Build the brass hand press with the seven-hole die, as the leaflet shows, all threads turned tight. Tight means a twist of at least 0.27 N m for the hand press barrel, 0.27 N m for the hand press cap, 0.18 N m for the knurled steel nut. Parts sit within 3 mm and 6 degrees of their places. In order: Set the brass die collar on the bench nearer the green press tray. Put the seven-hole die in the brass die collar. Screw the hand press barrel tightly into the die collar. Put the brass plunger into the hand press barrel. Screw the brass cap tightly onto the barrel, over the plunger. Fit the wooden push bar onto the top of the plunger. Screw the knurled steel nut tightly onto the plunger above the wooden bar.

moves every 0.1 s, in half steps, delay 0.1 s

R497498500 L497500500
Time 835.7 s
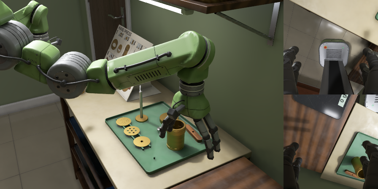C529 R531621403500600500423500564126t518426647i518574647m482574647r482426647e456574413 L403621519500600500577500436126t518574647i518426647m482426647r482574647e336578487

R497504500 L497504500
R497518500e500518500 L497518500e500518500
R497534500e500536500 L498536499e500536500
R496546499e500546500 L497548498e500548500
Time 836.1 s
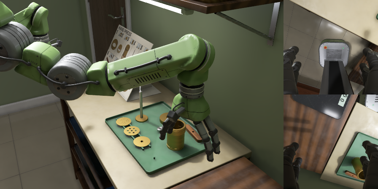C529 R531626403500600500423500564126t518426647i518574647m482574647r482426647e456578413 L403625519500600500577500436126t518574647i518426647m482426647r482574647e336582487

R498546499e500546500 L498548499e500548500
R498542499e500544500 L497542500e502544501
R497526500e503536500 L497528500e502536501
R496510499
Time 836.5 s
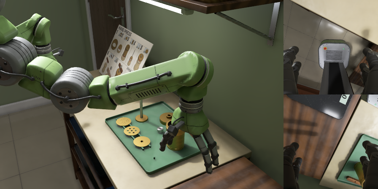C529 R531634403500600500423500564126t518426647i518574647m482574647r482426647e456587413 L404634519500600500577500436126t518574647i518426647m482426647r482574647e336591487

hold
hold
R497498500
hold
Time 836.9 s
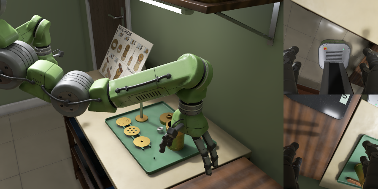C529 R531634403500600500423500564126t518426647i518574647m482574647r482426647e456588413 L403634519500600500577500436126t518574647i518426647m482426647r482574647e336592487

B501498500
B508491499
B518479497
L503502500 B528468496
B533461495
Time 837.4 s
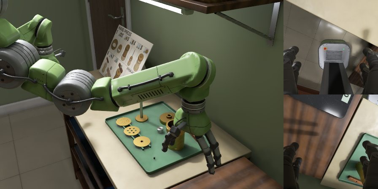C529 R536633402501600500423501564126t518426647i518574647m482574647r482426647e465588413 L409634519501600500577499436126t518574647i518426647m482426647r482574647e346592487

B534461495
B529466495
B519478497
B507491499
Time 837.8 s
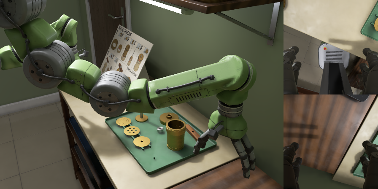C529 R559636400499600500424499565126t518426647i518574647m482574647r482426647e483588411 L434635518499600500576501435126t518574647i518426647m482426647r482574647e365592488

hold
L483496500
hold
hold
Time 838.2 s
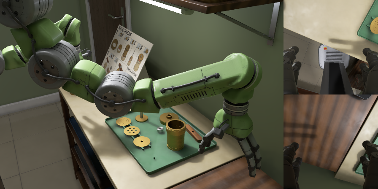C529 R557633400500600500424500565126t518426647i518574647m482574647r482426647e483588411 L432634518500600500576500435126t518574647i518426647m482426647r482574647e364592487

hold
hold
hold
hold
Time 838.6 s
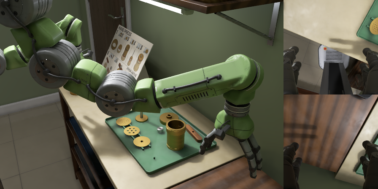C529 R559635400499600500424499565126t518426647i518574647m482574647r482426647e484588411 L434635518499600500576501435126t518574647i518426647m482426647r482574647e366592488

hold
L495500504t500499500i500501500m500501500r500499500
L496504517t500494500i500506500m500506500r500494500
L490510535t500488500i500512500m500512500r500488500
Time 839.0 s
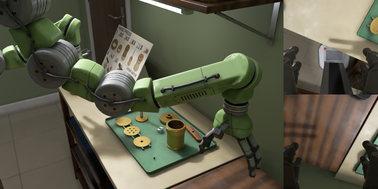C529 R558634400500600500424500565126t518426647i518574647m482574647r482426647e484588411 L433634519500600500576500435126t518573647i518427647m482427647r482573647e366592488

L480518560t500489500i500512500m500512500r500488500
L468524580t500491500i500511500m500511500r500489500
L462528600t500494500i500511500m500511500r500489500
L458532612501498498500t500495500i500511500m500511500r500489500
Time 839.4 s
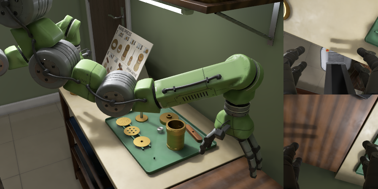C529 R558635400500600500424500565126t518426647i518574647m482574647r482426647e484588411 L429639532500600499576500435103t518560647i518441647m482441647r482559647e367593491

L459536618t500495500i500509500m500509500r500491500
L459538618t500493500i500504500m500504500r500496500
L459534618t500492500i500503500m500503500r500497500
L460530616503498500500t500496501i500512500m500512500r500488500
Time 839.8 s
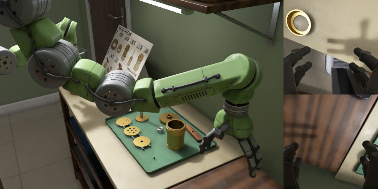C529 R558635400500600500424500565126t518426647i518574647m482574647r482426647e484588411 L421646557500600499576499436086t518552647i518451647m482451647r482549647e371594501

L464528604t500502500i500501500m500501500r500499500
L470528584t500499500
L479528554t500498499
L489526526
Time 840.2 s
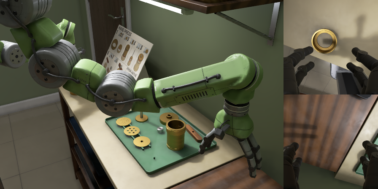C529 R558634400500600500424500565126t518426647i518574647m482574647r482426647e484588411 L414653577500600499577499436081t518550647i518453647m482453647r482547647e374593512

L494516508
hold
hold
L498500499
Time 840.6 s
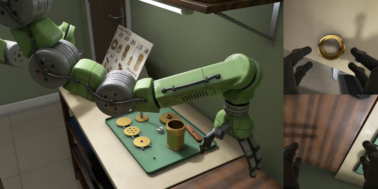C529 R558635400500600500424500565126t518426647i518574647m482574647r482426647e484588411 L413656579500600500577500436080t518548647i518452647m482452647r482548647e373594512

L500502500
L503516502
L505532503
L504542505
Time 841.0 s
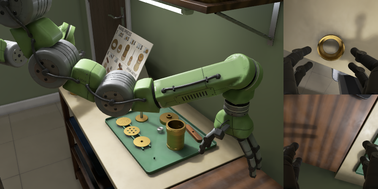C529 R558635400500600500424500565126t518426647i518574647m482574647r482426647e484588411 L414658579500600500577500436080t518548647i518452647m482452647r482548647e374595513

L504542505
L500538503
L498532499
L497518498
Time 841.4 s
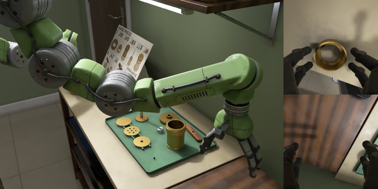C529 R558635400500600500424500565126t518426647i518574647m482574647r482426647e484588411 L415667580500600500577500436080t518548647i518452647m482452647r482548647e375596514

hold
hold
L497500500
Lt500496500i500502500m500502500r500498500
Lt500491500i500508500m500508500r500492500
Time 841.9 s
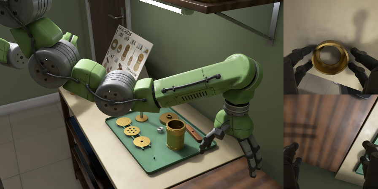C529 R558635400500600500424500565126t518426647i518574647m482574647r482426647e484588411 L415668580500600500577500436080t518548647i518452647m482452647r482548647e375597514

Lt500488500i500511500m500511500r500489500
Lt500489500i500511500m500511500r500488500
Lt500499500i500502500m500503500r500498500
Lt500493498i500511498m500512498r500490498
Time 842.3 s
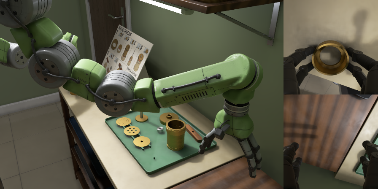C529 R558635400500600500424500565126t518426647i518574647m482574647r482426647e484588411 L415668580500600500577500436061t519538646i518461646m482460647r482539646e375596514

Lt500486497i500522496m500522496r500480496
Lt500483497i500526495m500526495r500475495
L498496499m500525495
L501480496i500524495
L508466489500502500500
L527464468500512500500
L547470440500522500500
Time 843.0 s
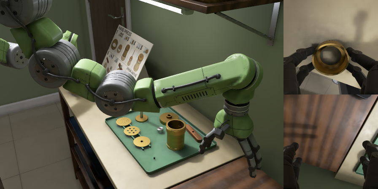C529 R558635400500600500424500565126t518426647i518574647m482574647r482426647e484588411 L416664578500600500576500435061t519538646i518461647m482461647r482539646e375596512

L568480416500530500500
L581488401500534500500
L589496394500538500500
L590498392498538499500
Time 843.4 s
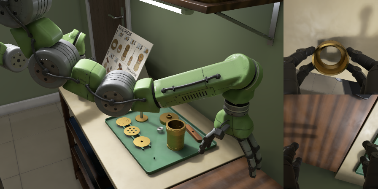C529 R558635400500600500424500565126t518426647i518574647m482574647r482426647e484588411 L429661563500600501563501422061t519538646i518461647m482461647r482539646e377596506

L587500397498536499500
L579502404498534499500
L560514425498526499500
L541528448498520499500
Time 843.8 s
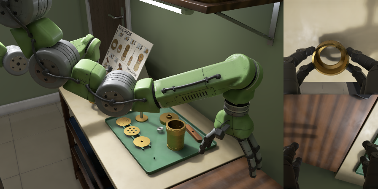C529 R558635400500600500424500565126t518426647i518574647m482574647r482426647e483588411 L449662539499600501537501407061t519538646i518461647m482461647r482539646e384596499

L520532475
L506526492
L498514499
L497504500
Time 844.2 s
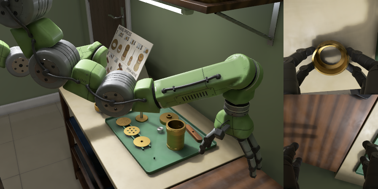C529 R558635400500600500424500565126t518426647i518574647m482574647r482426647e483588411 L454668535500600500532500405061t519538646i518461647m482461647r482539646e385597499

hold
L497498500
hold
hold
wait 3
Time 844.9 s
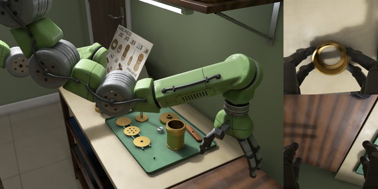C529 R558635400500600500424500565126t518426647i518574647m482574647r482426647e483588411 L453668535500600500532500405061t519538646i518461647m482461647r482539646e385597499

L496498499t500492499i500512499m500512499r500488499
Lt500501500i500501500m500501500r500499500
Li500499500m500499500r500501500
Lt500501500i500499500m500499500r500501500
Lt500502500i500498500m500498500r500502500
Lt500502500i500498500m500498500r500502500
Lt500509500i500492500m500492500r500508500
